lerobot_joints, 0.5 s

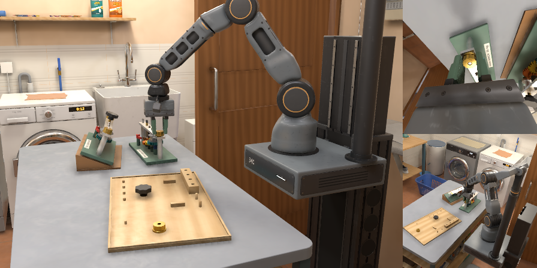R joints 35 26 106 0 47 -116, 424 -253 117, 0 0 -100, 99 -16 0, 26. Torso joints 537. Base. Camera 804 1060 439, -36 -90 -24, -93 38 0
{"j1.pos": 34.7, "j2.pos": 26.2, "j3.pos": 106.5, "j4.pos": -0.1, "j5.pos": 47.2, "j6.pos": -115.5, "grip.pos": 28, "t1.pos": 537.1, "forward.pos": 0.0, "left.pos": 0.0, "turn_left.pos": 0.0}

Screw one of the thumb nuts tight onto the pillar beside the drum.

{"j1.pos": 34.6, "j2.pos": 26.2, "j3.pos": 106.3, "j4.pos": -0.2, "j5.pos": 47.5, "j6.pos": -53.0, "grip.pos": 0, "t1.pos": 537.2, "forward.pos": 0.0, "left.pos": 0.0, "turn_left.pos": 0.0}
